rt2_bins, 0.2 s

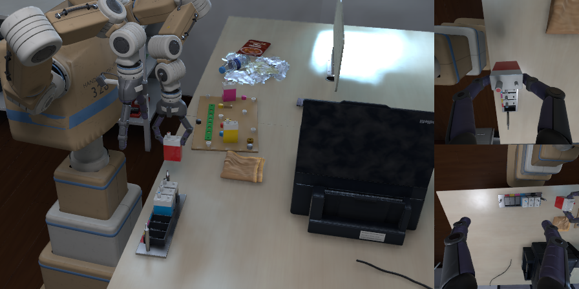R 280 -243 386, 0 0 -100, 0 100 0, 126, tips 0 -74 146, 0 74 147. L 285 26 187, 0 0 -100, 100 10 0, 48, tips 0 32 146, 0 -32 146. Base. Camera 761 -1310 1094, -20 81 -55, 97 25 2

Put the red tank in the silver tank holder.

0 128 126 127 128 128 128 0 128 128 128 128 128 128 128 126 128 128 128 128 188 128 128 128 128 128 128 131 96 128
